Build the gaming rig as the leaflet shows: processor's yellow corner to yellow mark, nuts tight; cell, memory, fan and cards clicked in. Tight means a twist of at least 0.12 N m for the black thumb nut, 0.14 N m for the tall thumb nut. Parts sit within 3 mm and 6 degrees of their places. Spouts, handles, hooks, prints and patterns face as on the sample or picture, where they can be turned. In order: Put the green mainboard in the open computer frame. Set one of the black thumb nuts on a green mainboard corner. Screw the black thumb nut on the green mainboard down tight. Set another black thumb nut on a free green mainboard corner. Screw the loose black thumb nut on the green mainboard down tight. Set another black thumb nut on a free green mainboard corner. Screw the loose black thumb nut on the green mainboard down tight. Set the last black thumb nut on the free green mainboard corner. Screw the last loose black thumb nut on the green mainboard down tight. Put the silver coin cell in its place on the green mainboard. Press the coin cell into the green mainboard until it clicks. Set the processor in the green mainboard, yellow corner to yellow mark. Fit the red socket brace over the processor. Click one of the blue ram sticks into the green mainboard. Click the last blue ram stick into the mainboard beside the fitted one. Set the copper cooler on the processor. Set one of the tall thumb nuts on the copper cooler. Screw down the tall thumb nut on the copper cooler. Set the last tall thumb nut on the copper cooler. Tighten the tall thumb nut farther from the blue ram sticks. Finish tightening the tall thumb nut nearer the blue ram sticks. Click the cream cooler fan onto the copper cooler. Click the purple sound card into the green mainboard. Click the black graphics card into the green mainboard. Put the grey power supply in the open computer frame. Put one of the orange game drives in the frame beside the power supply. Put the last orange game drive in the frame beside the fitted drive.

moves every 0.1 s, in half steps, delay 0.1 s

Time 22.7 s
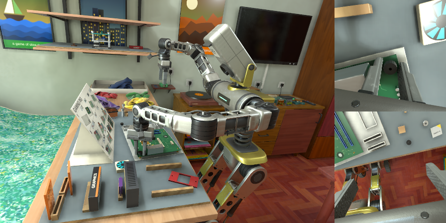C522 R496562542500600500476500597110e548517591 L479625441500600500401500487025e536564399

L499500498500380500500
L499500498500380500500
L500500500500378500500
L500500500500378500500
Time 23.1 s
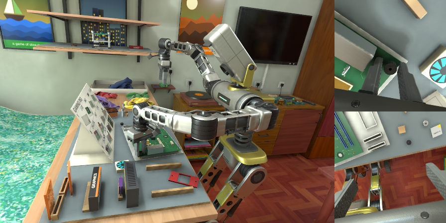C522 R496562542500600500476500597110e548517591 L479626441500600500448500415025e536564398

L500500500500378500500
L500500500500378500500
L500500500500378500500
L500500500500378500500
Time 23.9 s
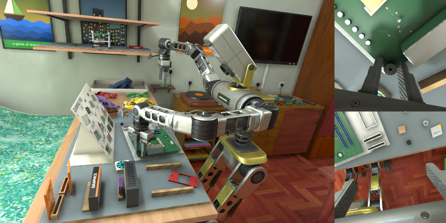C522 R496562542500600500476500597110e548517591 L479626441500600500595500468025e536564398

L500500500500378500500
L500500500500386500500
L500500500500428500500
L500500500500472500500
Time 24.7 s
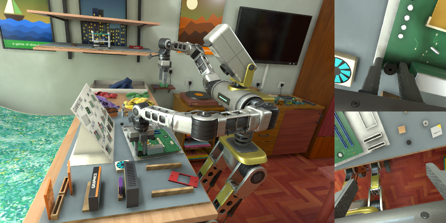C522 R496562542500600500476500597110e548517591 L479626441500600500590500543019e536564398

hold
hold
L500500500500508500500
L500500500500550500500
L500500500500594500500
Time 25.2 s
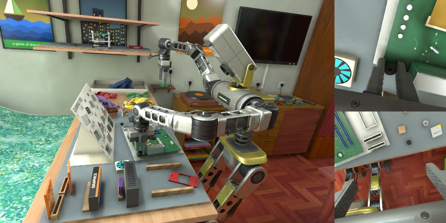C522 R496562542500600500476500597110e548517591 L479626441500600500593500537018e536564398

L500500500500616500500e500494500
L500500500500622500500
L500500500500622500500
L500500500500622500500
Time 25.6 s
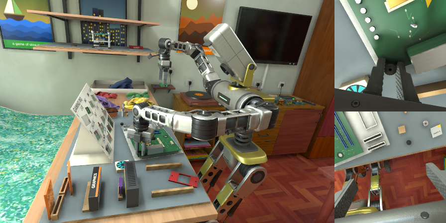C522 R496562542500600500476500597110e548517591 L479626441500600500589500455018e536564398

L500500500500622500500
L500500500500622500500
L500500500500622500500
L500500500500622500500
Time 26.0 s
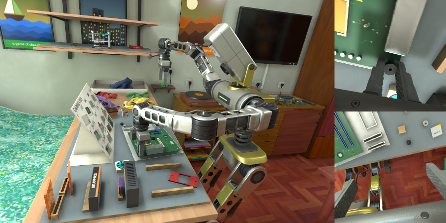C522 R496562542500600500476500597110e548517591 L479626441500600500520500402018e536564398

L500500500500620500500
L500500500500620500500
L500500500500622500500
L500500500500622500500
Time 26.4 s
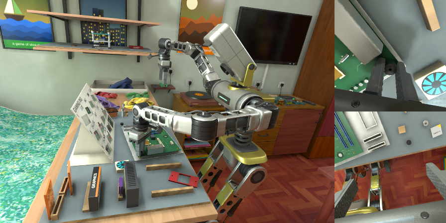C522 R496562542500600500476500597110e548517591 L479626441500600500437500423018e536565398

L500500500501622502500
L501500502501622502500
L501500502500622500500
L501500502500622500500
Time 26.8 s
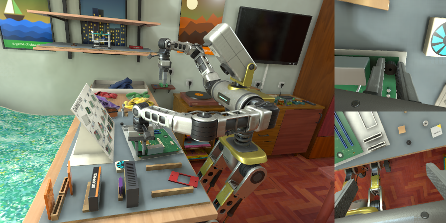C522 R496562542500600500476500597110e548517591 L479626441500600500400500502018e536565398

L501500502500622500500
L501500502500622500500
L501500502500622500500
L501500502500622500500
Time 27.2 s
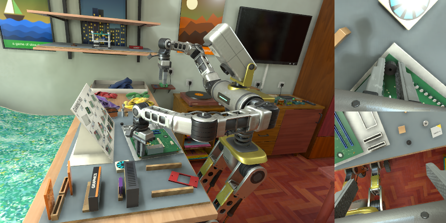C522 R496562542500600500476500597110e548517591 L479626441500600500439500579018e536565398

L501500502500622500500
L501500502500614500510
L500500500500572500507
hold
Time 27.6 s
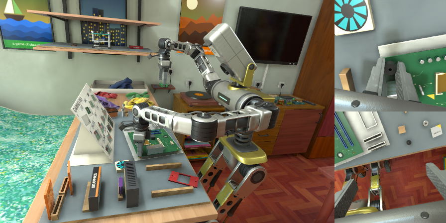C522 R496562542500600500476500597110e548517591 L479626441500600500518500598028e536565398

L499500498500504500500
L500500500500492500500
L500500500500450500500
L500500500498404501500
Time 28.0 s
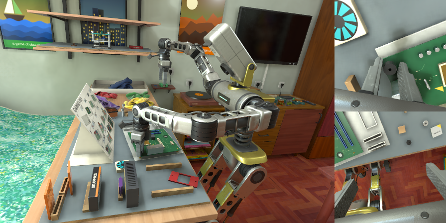C522 R496562542500600500476500597110e548517591 L479626441500600500516500599025e536565398

L500500500500382500500e498490501
L500500500500380500500
L500498500500378500500
L500500500500378500500
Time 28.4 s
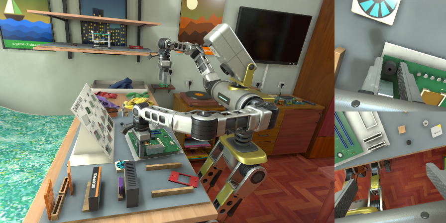C522 R496562542500600500476500597110e548517591 L479626441500600500437500577025e536564398

L500500500500378500500
L500500500500378500500
L500500500500378500500
L500500500500380500500
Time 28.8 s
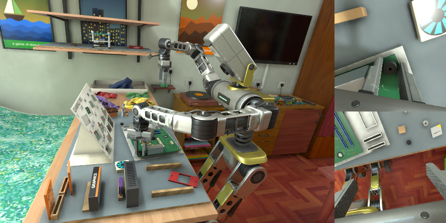C522 R496562542500600500476500597110e548517591 L479626441500600500400500498025e536564398

L500500500500380500500
L500500500500378500500
L500500500500378500500
L500500500500378500500
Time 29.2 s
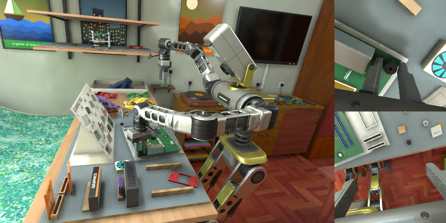C522 R496562542500600500476500597110e548517591 L479626441500600500439500421025e536564398

L500500500500378500500
L500500500500378500500
L500500500500378500500
L500500500500378500500
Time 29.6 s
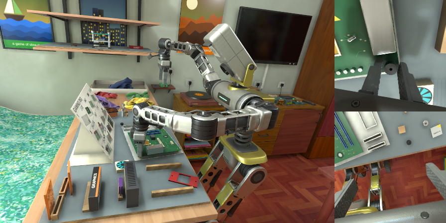C522 R496562542500600500476500597110e548517591 L479626441500600500523500403025e536564398

L500500500500378500500
L500500500500380500500
L500500500500380500500
L500500500500378500500
